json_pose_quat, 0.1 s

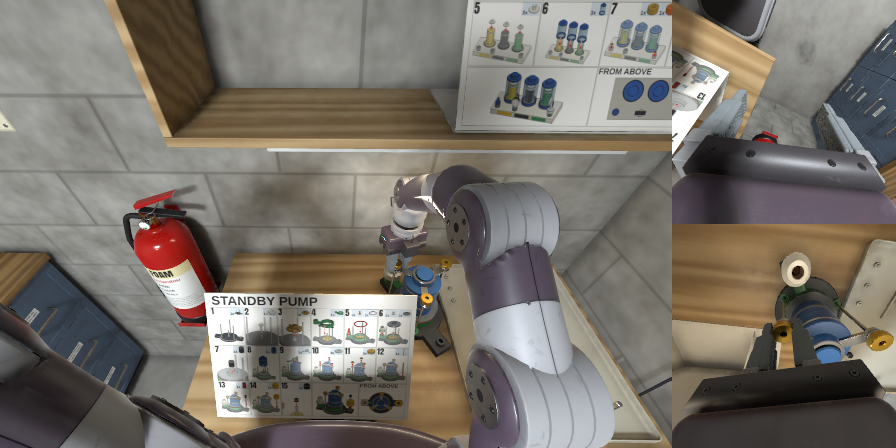R 490 -144 184, 1 0 -100, 30 -95 0, 24. L 136 387 178, 0 -1 -100, -30 95 -1, 94. Base. Camera 23 2 769, 72 1 -69, 1 -100 0
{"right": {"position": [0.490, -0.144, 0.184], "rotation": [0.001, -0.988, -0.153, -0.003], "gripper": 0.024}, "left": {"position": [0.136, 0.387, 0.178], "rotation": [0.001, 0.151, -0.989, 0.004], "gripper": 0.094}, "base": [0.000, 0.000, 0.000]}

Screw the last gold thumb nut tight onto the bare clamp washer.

{"right": {"position": [0.491, -0.144, 0.185], "rotation": [0.000, -0.978, -0.209, -0.004], "gripper": 0.035}}
